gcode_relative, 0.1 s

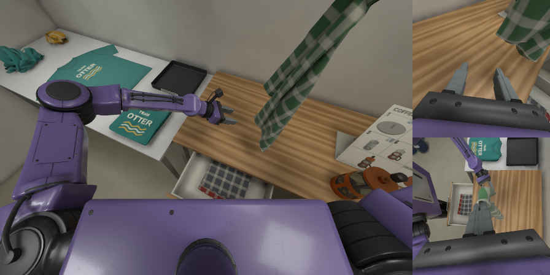R 416 -282 1450, 13 56 -82, 98 -22 0, 2. L 497 -117 1007, 14 -84 -52, -98 -17 1, 52. Base. Head 0 62. Camera 115 0 1522, 47 0 -88, 0 -100 0

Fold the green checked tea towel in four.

T1 G91 G1 X-1.9 Y0.3 Z-2.4 A0.0 B-0.1 C2.0 S0.7
T2 G91 G1 X-2.3 Y6.8 Z10.5 A-1.7 B-0.7 C-1.4 S51.8
